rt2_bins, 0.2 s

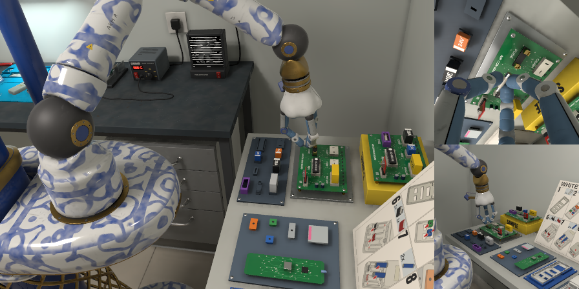R 509 231 65, 16 -2 -99, 98 -11 16, 4, tips 0 -14 146, 5 5 146, -8 5 145. Base. Camera 446 -527 629, -16 79 -59, 99 12 -11

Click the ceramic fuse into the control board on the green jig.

0 143 142 117 127 122 128 255 128 128 128 128 128 128 128 128 128 128 128 128
